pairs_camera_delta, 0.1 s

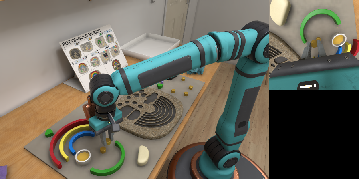R -102 188 731, -2 83 55, -75 35 -56, 22. Camera 645, 2 -82 -57

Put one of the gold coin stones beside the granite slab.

position x=+3 y=-38 z=+56 rotation rx=+0.5 ry=+0.0 rz=+0.1 grip=-22
